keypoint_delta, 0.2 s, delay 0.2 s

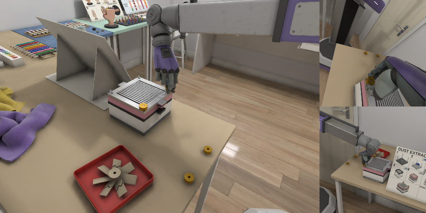R 48 339 592, 0 100 0, 27 0 -96, 20, tips 15 29 122, 24 63 123, 7 64 123, -9 31 78, -18 32 70. Base. Camera 1216, 3 58 81, 100 -5 0

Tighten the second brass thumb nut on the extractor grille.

R500500499513500485486501517t502521492i498488497m499488495r500498493l502499493 B500500500
